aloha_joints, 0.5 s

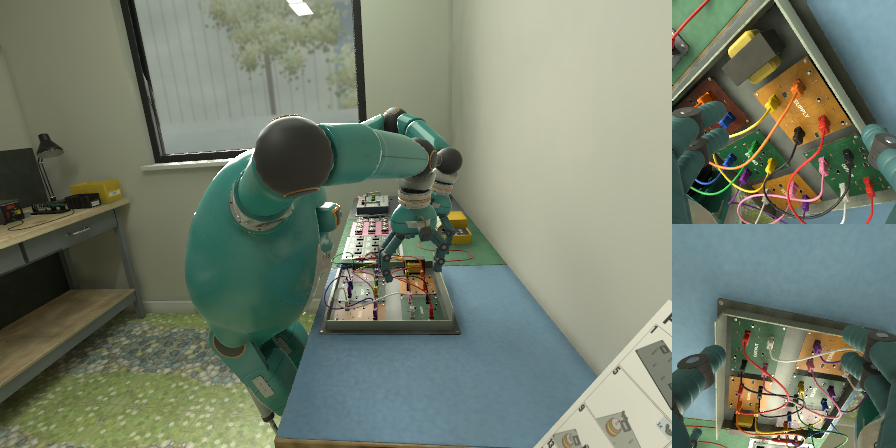R joints 121 92 -93 132 -68 74 46, 358 -227 184, -3 14 -99, -97 -25 0, 90, tips 0 -54 145, 12 52 147, -12 53 147. L joints 125 50 -104 100 -57 76 24, 422 86 133, -26 4 -97, 73 -65 -22, 103, tips 0 68 142, 12 -52 147, -12 -52 147. Torso joints 437. Base. Camera 304 -937 501, -13 95 -28, 99 11 -8
[2.182, 0.864, -1.811, 1.740, -0.998, 1.326, 0.421, 0.82, 0.000, 0.068, 0.142, 0.012, -0.052, 0.147, -0.012, -0.052, 0.147, 2.117, 1.614, -1.628, 2.299, -1.182, 1.292, 0.805, 0.71, 0.000, -0.054, 0.145, 0.012, 0.052, 0.147, -0.012, 0.053, 0.147, 0.437, 0.000, 0.000, 0.000]

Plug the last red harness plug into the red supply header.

[2.335, 1.430, -1.924, 2.237, -1.156, 1.152, 0.800, 0.72, 0.000, 0.055, 0.145, 0.012, -0.053, 0.147, -0.012, -0.052, 0.147, 2.113, 1.612, -1.631, 2.298, -1.185, 1.290, 0.805, 0.72, 0.000, -0.054, 0.145, 0.012, 0.052, 0.146, -0.012, 0.053, 0.147, 0.438, 0.000, 0.000, 0.000]
